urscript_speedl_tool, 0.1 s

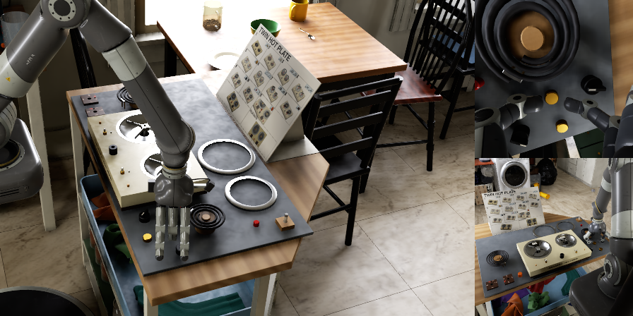R -78 1164 1235, 0 99 -12, 6 -12 -99, 30, tips 0 -28 158, 30 122 159, 0 26 160, -30 125 157. Base. Camera 2050, 5 59 80, 100 -8 0

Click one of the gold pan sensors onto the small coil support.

speedl(in_tool([0.005, -0.007, 0.019, 0.00, 0.00, 0.00]), a=5)
rq_move(204)
set_thumb([0.000, 0.000, 0.000])
set_index([0.000, 0.000, 0.000])
set_middle([0.000, 0.000, 0.000])
set_ring([0.000, 0.000, 0.000])
set_base([0.000, 0.000, 0.00])
